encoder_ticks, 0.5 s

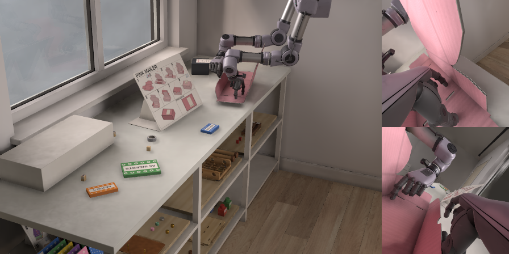R joints 12 -8 78 55 -75 -79, 484 -15 845, 8 44 -90, 28 85 44, 17, tips 14 24 108, 23 69 110, 5 43 75, -11 40 66, -27 37 59. L joints 6 -8 86 27 -105 -106, 366 128 797, 0 0 -100, 38 93 0, 42, tips 16 -10 125, 24 -90 126, 5 -44 73, -11 -40 65, -27 -38 58. Torso joints 640. Base. Camera 412 2835 1793, 7 -91 -41, -100 -8 1
2184,1961,2939,2668,1190,1154,17,14,24,108,23,69,110,5,43,75,-11,40,66,-27,37,59,2115,1956,3027,2359,859,840,42,16,-10,125,24,-90,126,5,-44,73,-11,-40,65,-27,-38,58,640,0,0,2048

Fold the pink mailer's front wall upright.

2041,1956,3045,2725,1220,1074,18,19,23,109,23,69,110,5,44,74,-11,40,66,-27,38,59,2105,1959,3010,2359,886,828,55,15,1,124,25,-94,126,5,-43,72,-11,-40,65,-27,-38,57,639,0,0,2048
